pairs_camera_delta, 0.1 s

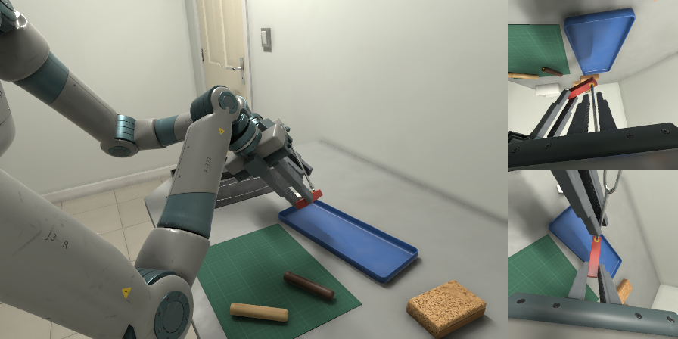R 98 60 694, 65 64 41, 74 -41 -53, 21. L 112 5 766, 62 61 -49, 77 -32 55, 16. Camera 476, -6 -91 -41

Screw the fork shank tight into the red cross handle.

R: position x=-1 y=-1 z=+0 rotation rx=+0.1 ry=+0.0 rz=-0.1 grip=-21 | L: position x=+0 y=+0 z=+0 rotation rx=+4.3 ry=+8.3 rz=-0.7 grip=-16
